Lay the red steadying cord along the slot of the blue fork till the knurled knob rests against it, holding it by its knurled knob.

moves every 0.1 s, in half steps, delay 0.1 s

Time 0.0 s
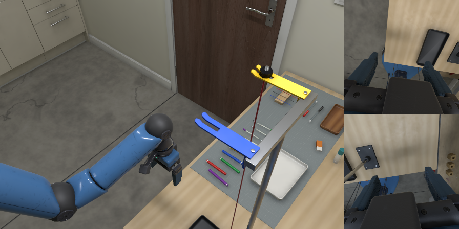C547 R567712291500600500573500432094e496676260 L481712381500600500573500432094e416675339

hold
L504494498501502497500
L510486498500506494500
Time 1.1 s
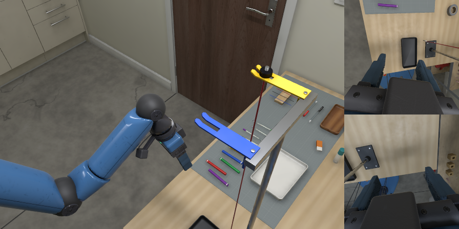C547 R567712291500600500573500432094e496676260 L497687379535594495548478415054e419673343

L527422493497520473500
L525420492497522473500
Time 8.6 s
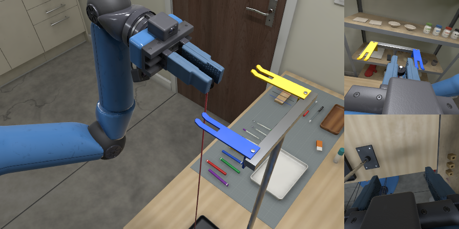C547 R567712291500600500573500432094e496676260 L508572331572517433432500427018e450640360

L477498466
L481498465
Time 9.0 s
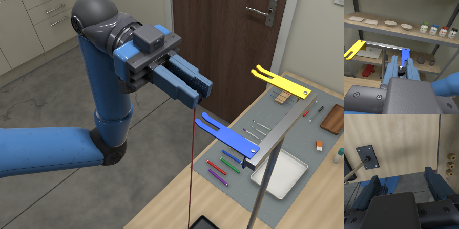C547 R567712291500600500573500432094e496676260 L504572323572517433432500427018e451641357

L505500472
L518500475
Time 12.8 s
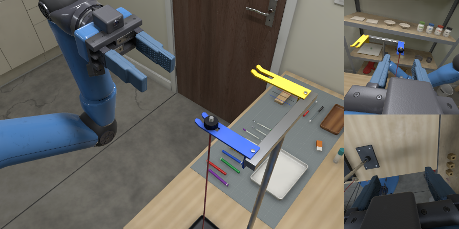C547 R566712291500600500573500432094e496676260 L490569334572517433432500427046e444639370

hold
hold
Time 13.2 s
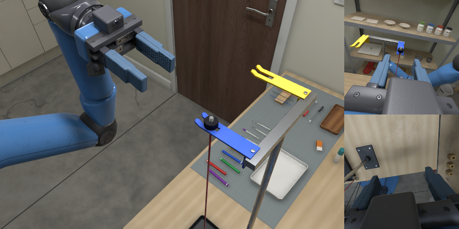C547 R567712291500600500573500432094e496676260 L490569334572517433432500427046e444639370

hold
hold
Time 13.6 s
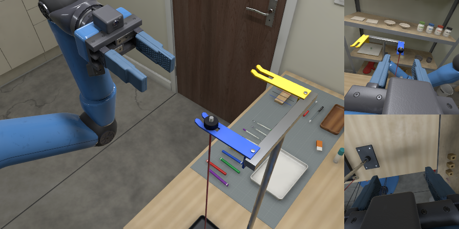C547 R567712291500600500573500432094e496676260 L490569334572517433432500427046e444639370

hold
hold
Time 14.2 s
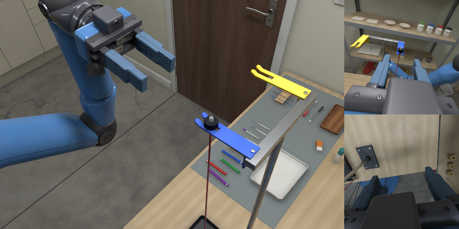C547 R567712291500600500573500432094e496676260 L490569334572517433432500427046e444639370

hold
hold
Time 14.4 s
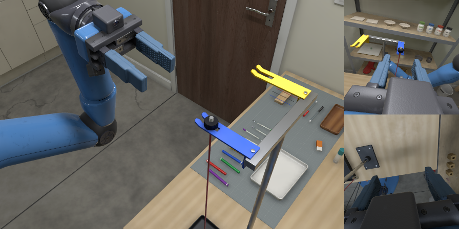C547 R567712291500600500573500432094e496676260 L490569334572517433432500427046e444639370

hold
hold
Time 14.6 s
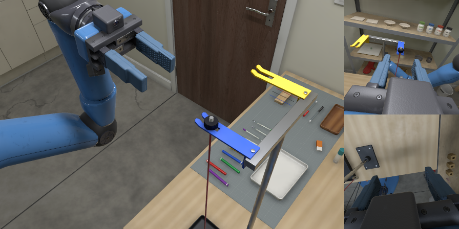C547 R567712291500600500573500432094e496676260 L490569334572517433432500427046e444639370

hold
hold
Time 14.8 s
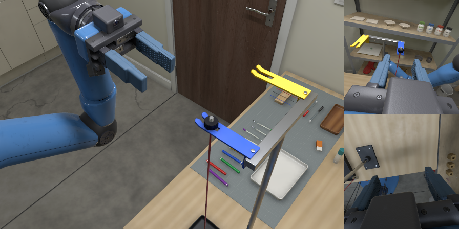C547 R567712291500600500573500432094e496676260 L490569334572517433432500427046e444639370

done
